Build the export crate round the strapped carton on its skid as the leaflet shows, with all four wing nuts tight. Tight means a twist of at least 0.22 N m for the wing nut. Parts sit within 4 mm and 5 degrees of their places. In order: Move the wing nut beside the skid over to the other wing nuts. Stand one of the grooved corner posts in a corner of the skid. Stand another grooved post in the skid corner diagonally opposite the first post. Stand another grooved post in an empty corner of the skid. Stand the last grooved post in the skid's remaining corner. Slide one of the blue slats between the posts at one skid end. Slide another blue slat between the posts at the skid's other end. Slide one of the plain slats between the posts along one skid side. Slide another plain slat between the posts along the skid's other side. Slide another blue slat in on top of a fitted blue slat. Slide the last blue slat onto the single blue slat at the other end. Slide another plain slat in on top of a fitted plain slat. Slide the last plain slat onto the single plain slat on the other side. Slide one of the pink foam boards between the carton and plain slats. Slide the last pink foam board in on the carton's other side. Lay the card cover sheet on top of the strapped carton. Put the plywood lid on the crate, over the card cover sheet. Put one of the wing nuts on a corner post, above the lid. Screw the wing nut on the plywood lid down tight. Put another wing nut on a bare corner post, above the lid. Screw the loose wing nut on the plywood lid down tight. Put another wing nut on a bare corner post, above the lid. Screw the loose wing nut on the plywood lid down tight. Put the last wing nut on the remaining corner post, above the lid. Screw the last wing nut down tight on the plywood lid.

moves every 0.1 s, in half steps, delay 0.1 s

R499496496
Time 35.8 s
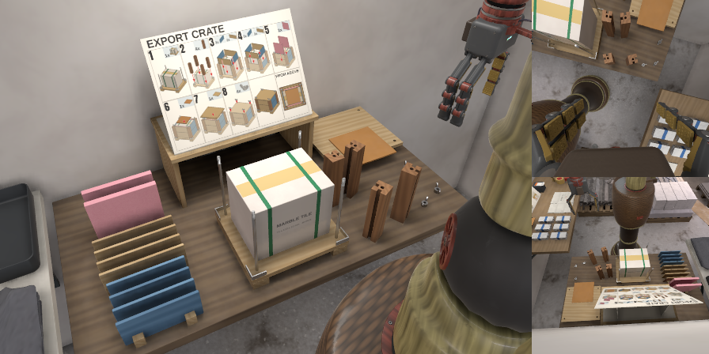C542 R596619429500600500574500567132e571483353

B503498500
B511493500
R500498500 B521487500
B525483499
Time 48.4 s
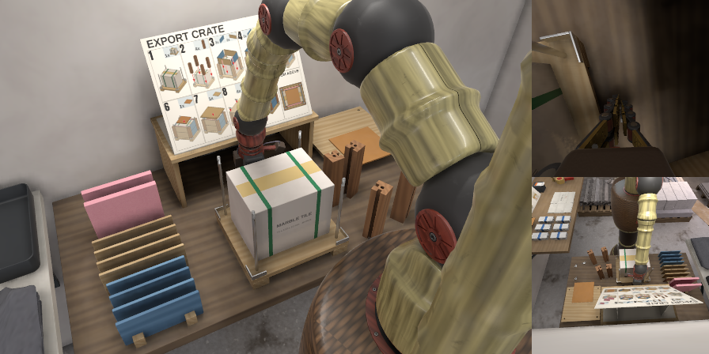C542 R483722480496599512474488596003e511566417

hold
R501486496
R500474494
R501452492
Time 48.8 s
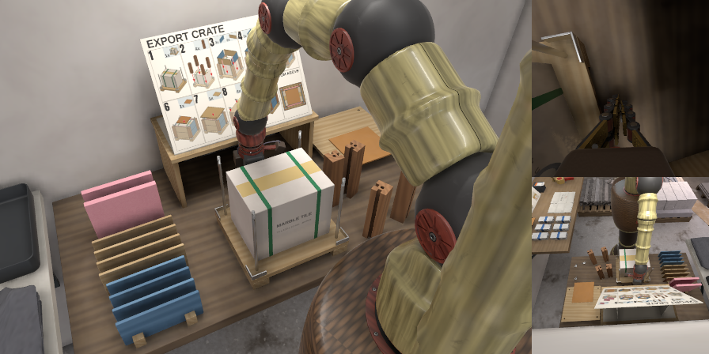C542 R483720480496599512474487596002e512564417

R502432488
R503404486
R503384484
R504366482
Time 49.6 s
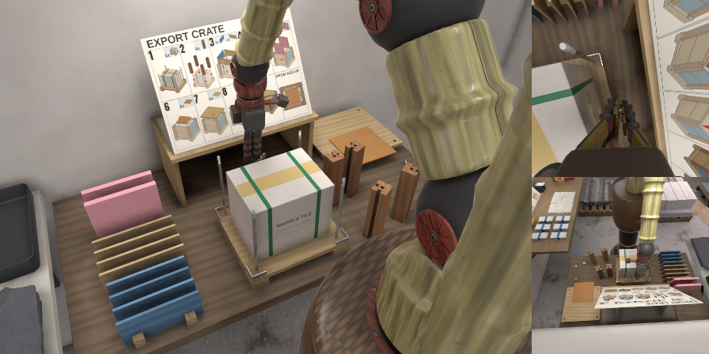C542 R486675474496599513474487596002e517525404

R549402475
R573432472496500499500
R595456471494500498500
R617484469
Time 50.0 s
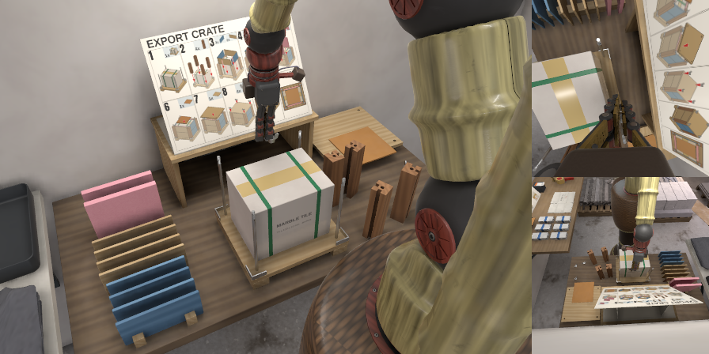C542 R499661469496599511473488596002e526512397

R632502467494500498500
R641512466
R643512465497500497500
R645514466497500497500
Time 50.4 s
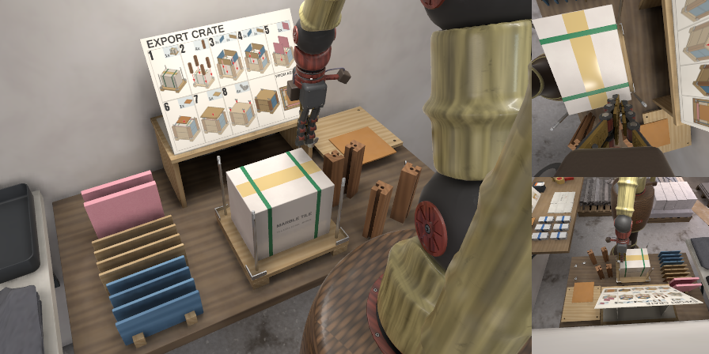C542 R526662463496600508473491596002e541509396

R644514470495500496500
R643516478
R644516487495500496500
R646514495
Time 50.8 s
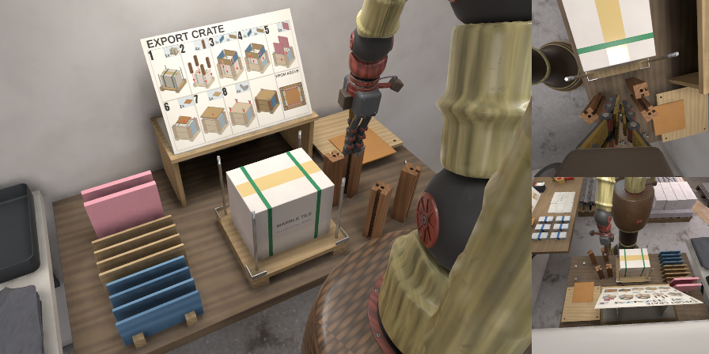C542 R551665459497600506473493596002e552509396

R645514502495500496500
R647514509
R648514513497500497500
R647514517497502497500
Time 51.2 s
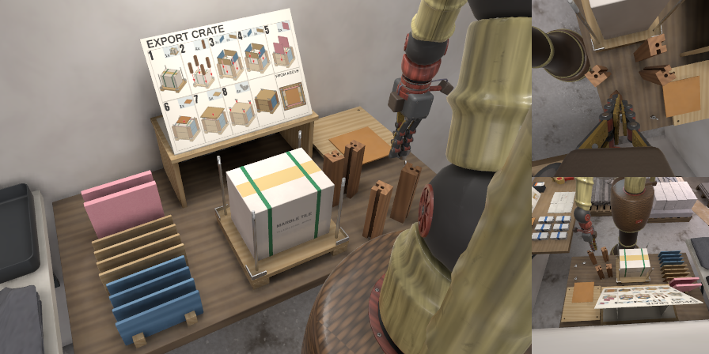C542 R584669461497600502473497596002e573514400

R645516516497500497500
R633528514498500495500
R619540512498500495500
R596560510
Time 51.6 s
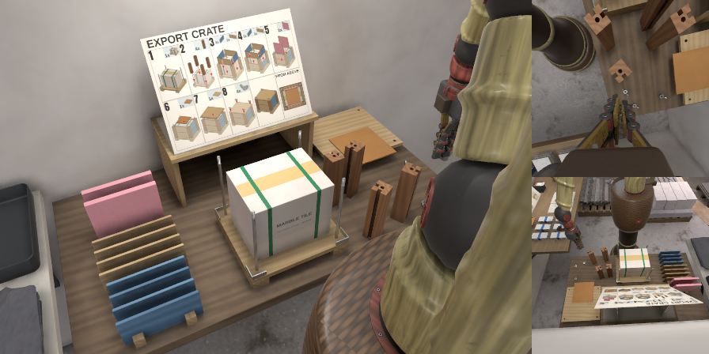C542 R608674464498600500473500596002e585521402

R575578509
R547604504
R525620500501500498500
R509626499
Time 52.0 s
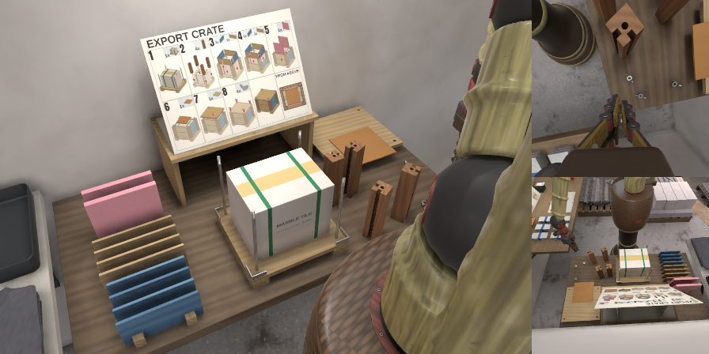C542 R621692466499600499474501596002e595536407

R503620499
R501602498
R499580496
R501552498
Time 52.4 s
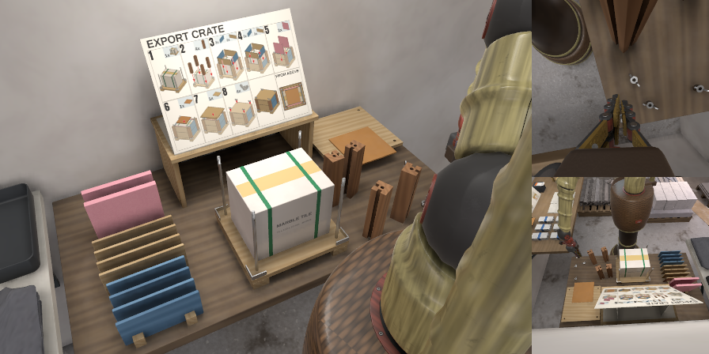C542 R622715466499600498474501596002e599556413

R499532497501500498524
R500512500
hold
R499498497
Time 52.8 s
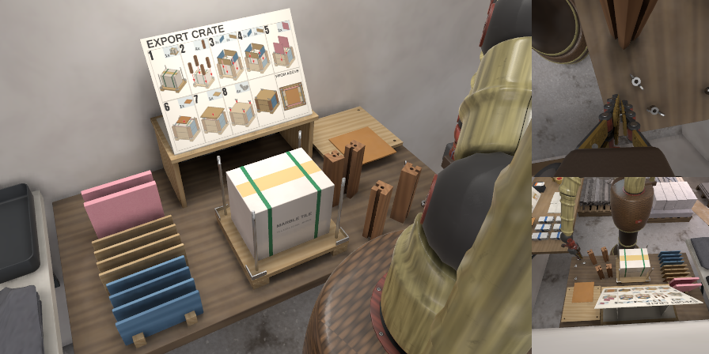C542 R622721466500600498474501596006e599563415

hold
hold
hold
hold
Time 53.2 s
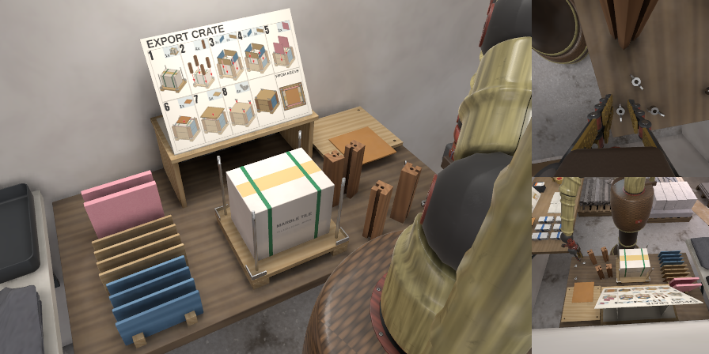C542 R622721466500600499474501596030e599563415

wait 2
R501488498
R501476498
R499456497
R497438497502502501503
R492414499502508501500
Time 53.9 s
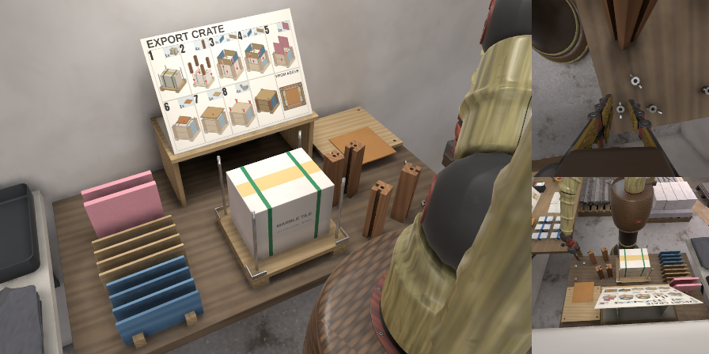C542 R622717466500600499474501596030e599560414

R484398497500516500506
R472384495498528499500
R463380491497538501511
R449382489499548502500
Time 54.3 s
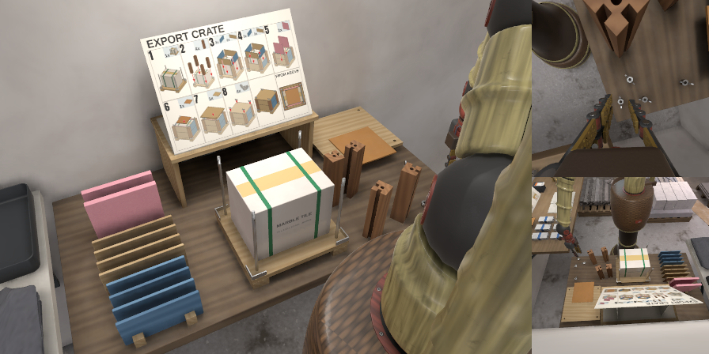C542 R619699465500600500484500599035e595543410

R439390485499556502506
R424406482497562501500
R417426482497564501507
R417454482497558501500
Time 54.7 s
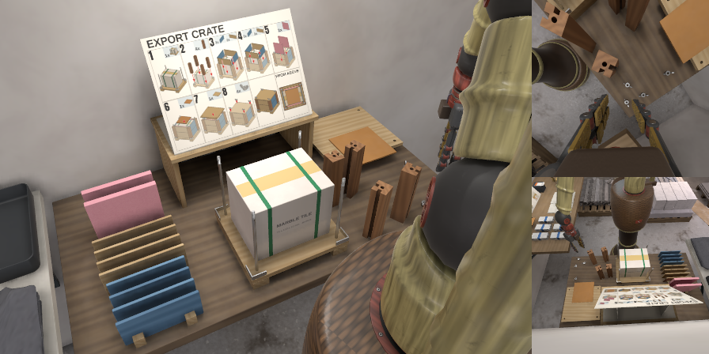C542 R608677463500600500521500598047e586524403

R425476485497548501503
R438498485497536501500
R451510487500526500500
R470516490499516502500
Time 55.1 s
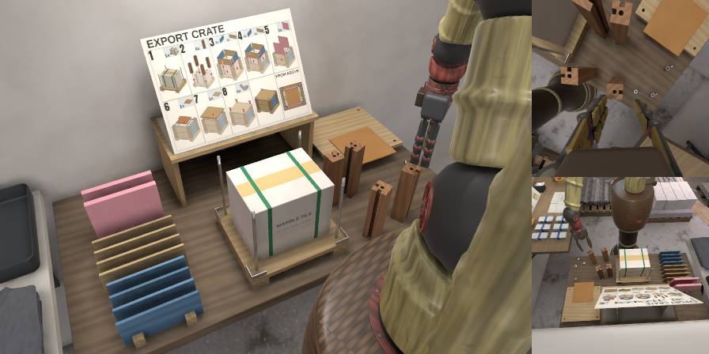C542 R593672460500600499553501585054e577517401

R485512495499508502500
hold
Re500500511
R499496497502500501500
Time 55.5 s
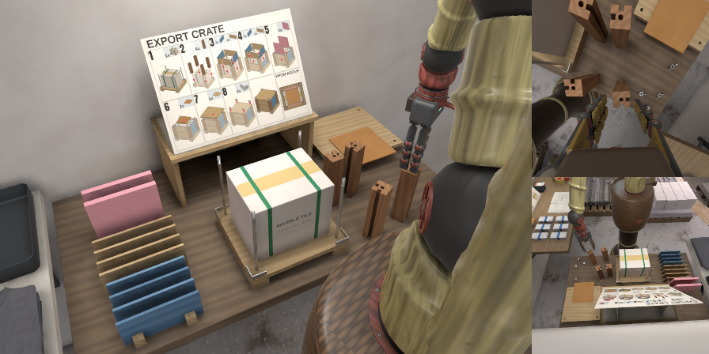C542 R589675459500600498559501581054e575519402

hold
hold
R501502498
R501514498
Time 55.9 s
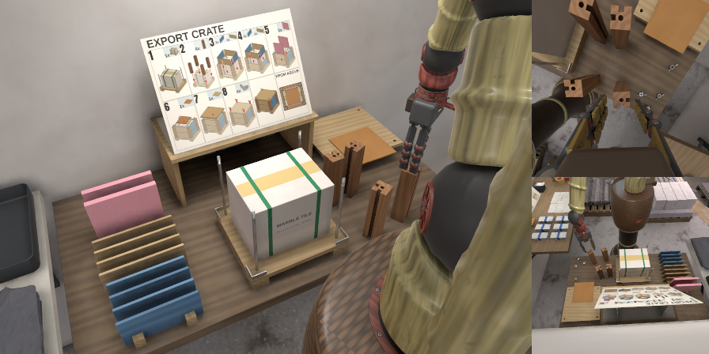C542 R588675459500600499559501581054e575519403

R500532500503500499500
R500546500
R501554498
R501552498502502501460
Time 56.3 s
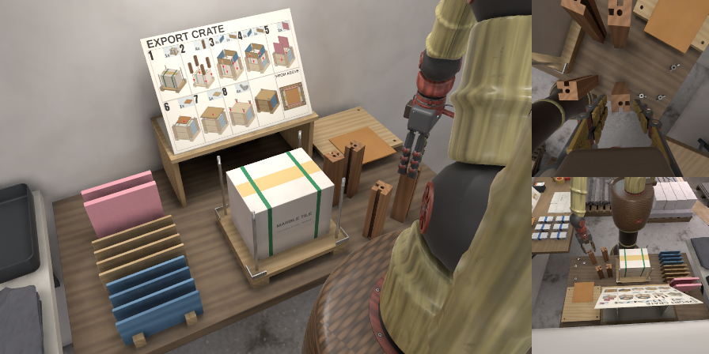C542 R589681460500600500559500581054e576523405

R501540498502502501460
R499524497502500501460
hold
R499500496500500500460
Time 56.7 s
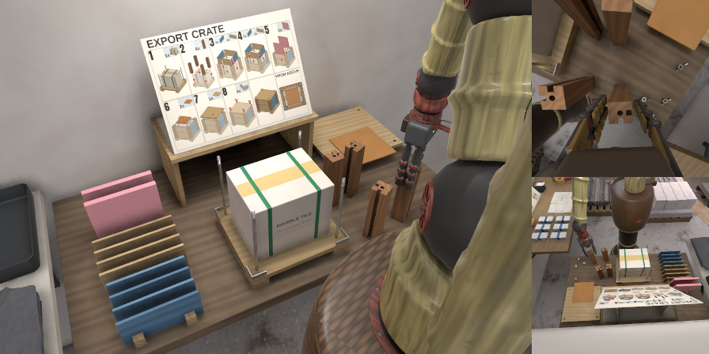C542 R589690460500600500559500580049e577530409

R499496496500500500460
R501498498500500500460
hold
hold
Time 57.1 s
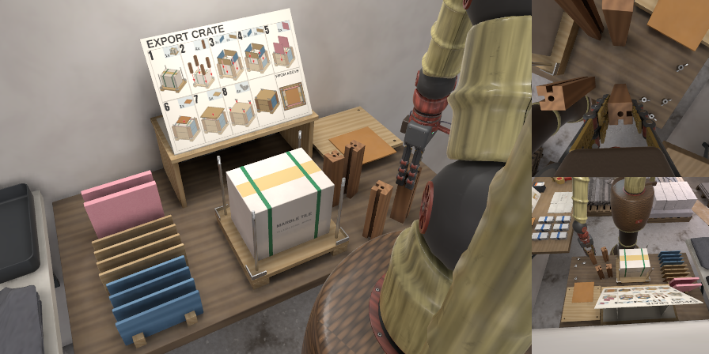C542 R589690460500600500559500580039e577530409

hold
R499488496
R499476496
R501450498
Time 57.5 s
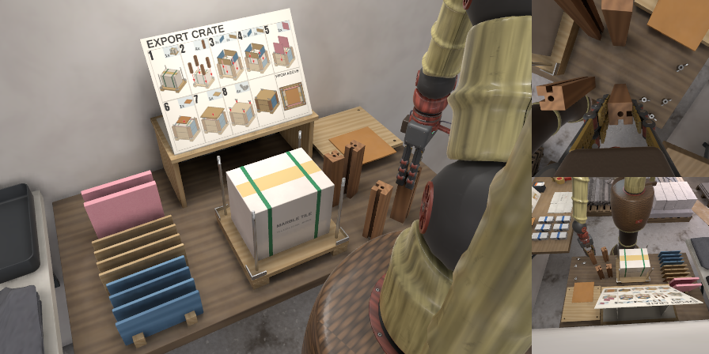C542 R589690460499600500559500580039e577529408

R501428498
R498400499
R495384496
R485372499500502500500
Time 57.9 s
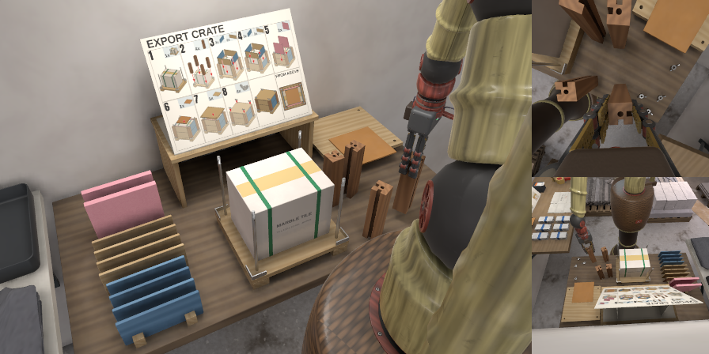C542 R588675460500600501560499580039e575516401

R469374498500504500500
R446382498500506500500
R425392497498508499500
R403408494497510501500
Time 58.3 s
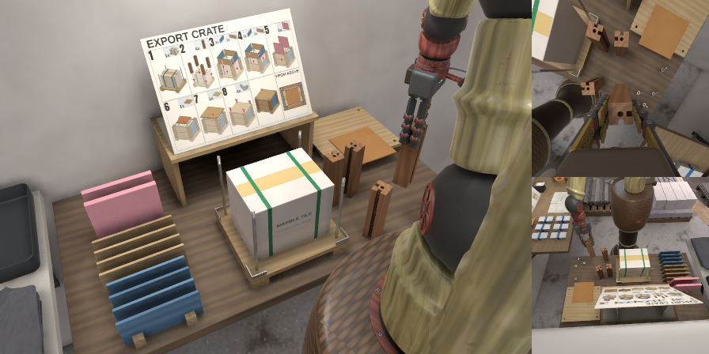C542 R581651460500600501562499578039e567501390

R387418495499514502500
R375426493499516502500
R369428493499516502500
R365430493499514502500
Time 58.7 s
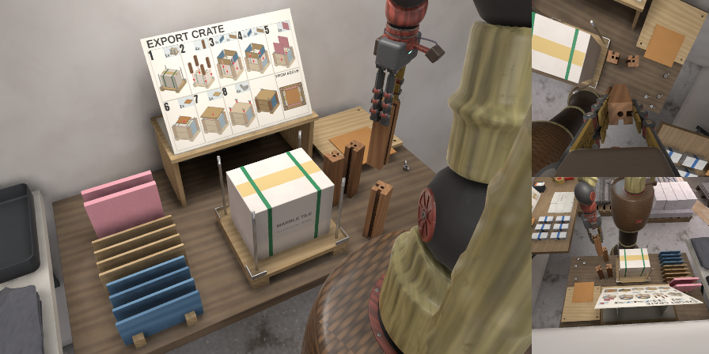C542 R562638459501600501568499573039e558495383

R365434493499514502500
R363442493499516502500
R361450492499516502500
R358462493499516502500
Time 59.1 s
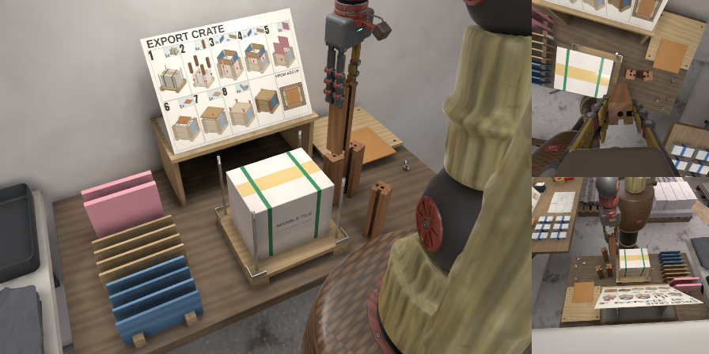C542 R532624457501600501577499564039e544489375

R357472493499516502500
R353482491499516502500
R350490492499516502500
R352496493499516502500
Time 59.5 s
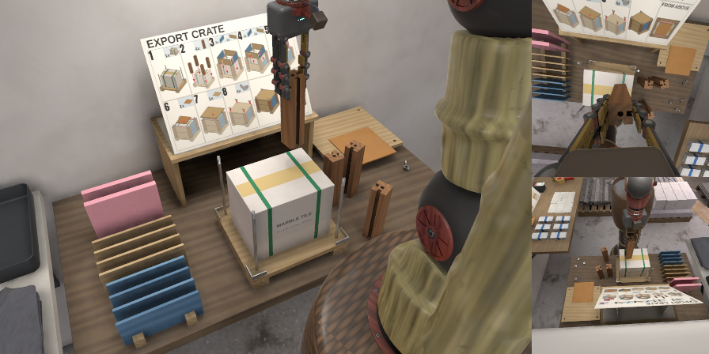C542 R503619456501600500583499556039e532490376

R359502491499514504500
R374508492501512504500
R393514492501512503500
R419518495501510503500
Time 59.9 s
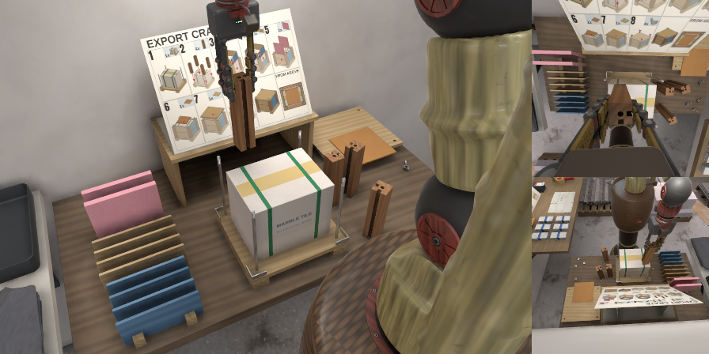C542 R477621455501600500588499547039e520495379

R443520495
R467520497499504502500
R486516497
R496508499
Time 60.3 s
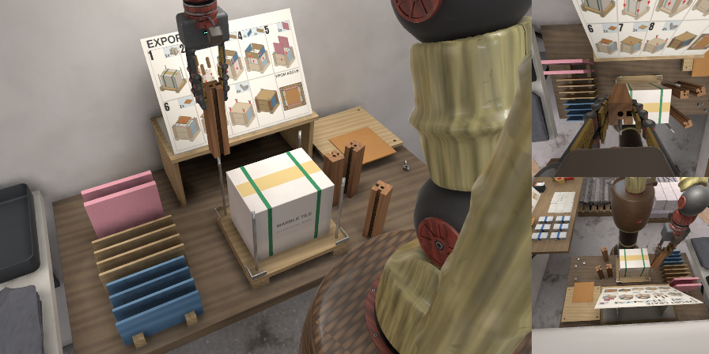C542 R466625454501600500590499543039e515499381

hold
R501496498
hold
hold
R503498499502500501500
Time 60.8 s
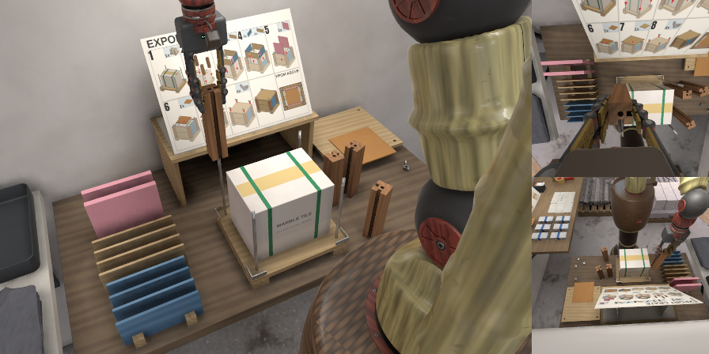C542 R466626454500600499590500543039e515500381

R503500497
R505502498504500501500
R503504497
R503506497
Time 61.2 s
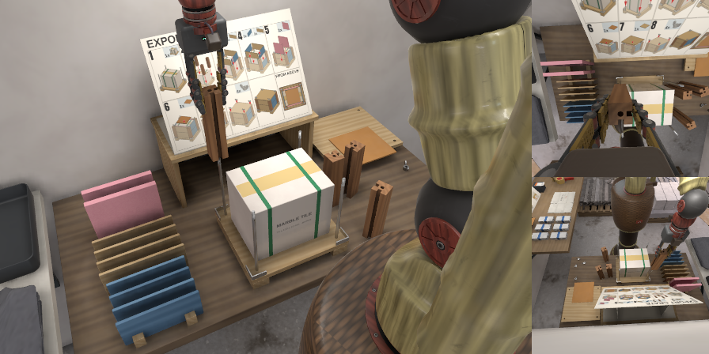C542 R466627454500600501590500543039e515499380

R501508498
R500506500
R502502501
R503496499
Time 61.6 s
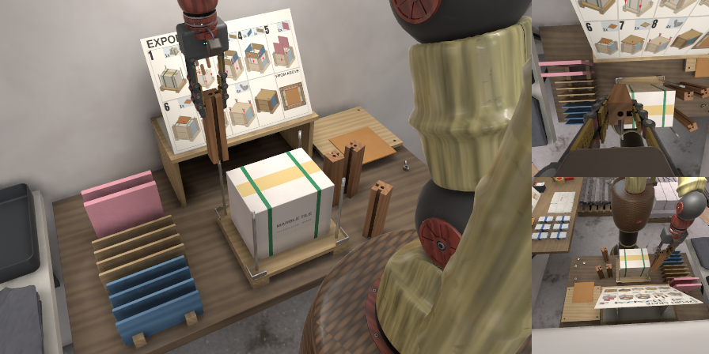C542 R466630454500600501590500543039e515500381

hold
hold
R503506499
R501522498
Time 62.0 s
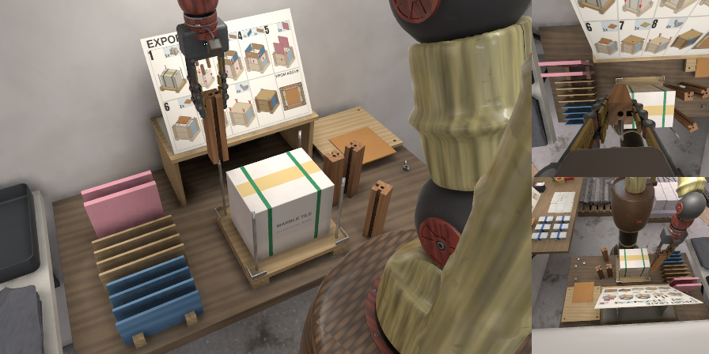C542 R466629454500600501590500543039e515500381

R501548498
R501570498
R503592499
R503602497500500500500
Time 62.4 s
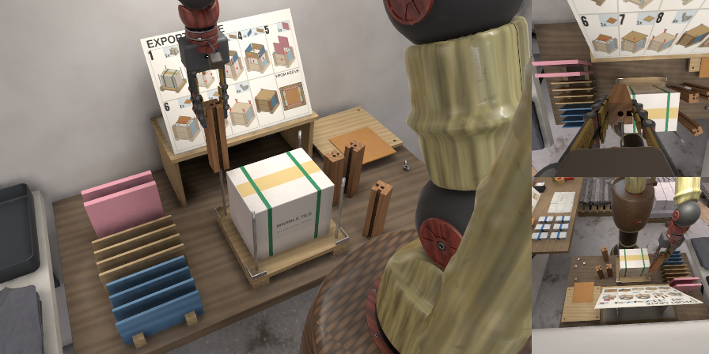C542 R466641454500600501590499543039e511507386

R503608497
R503608497
R503602499
R503596497
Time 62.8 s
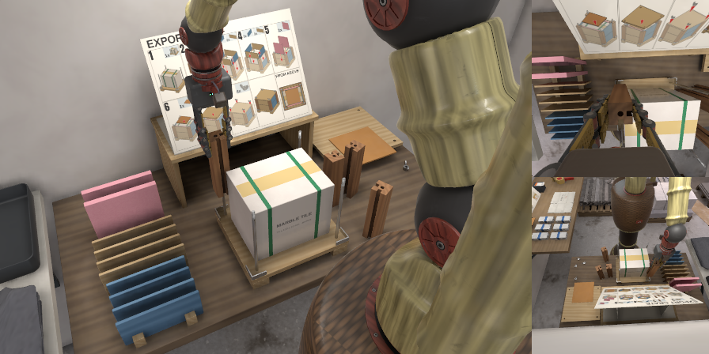C542 R466660454500600501590499543039e508516392

R501578498
R501558496
R501532498
R503516499500500500513
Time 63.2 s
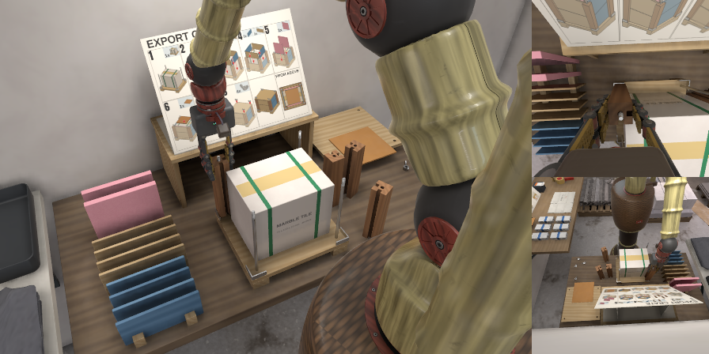C542 R466678454500600501590499543039e504527397

hold
hold
hold
hold
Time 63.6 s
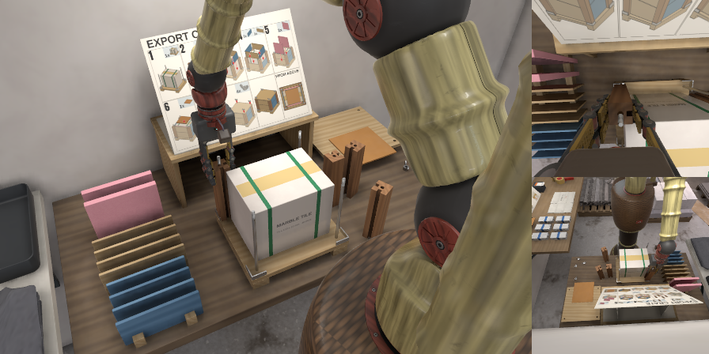C542 R466680454500600501590499543041e504529398

hold
hold
hold
R501488496
R501476496
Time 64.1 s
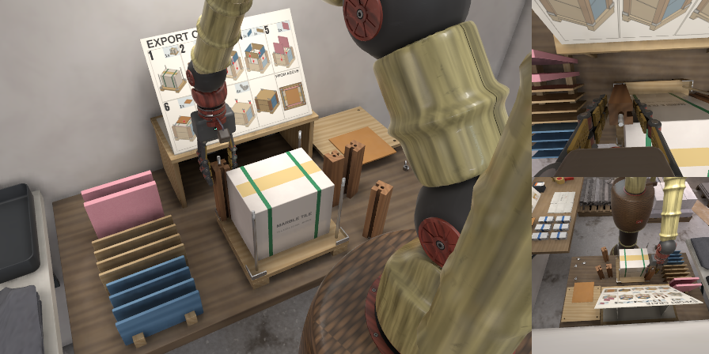C542 R466680454500600501590499543052e504529398

R501454498
R503434499
R503408499
R508396496
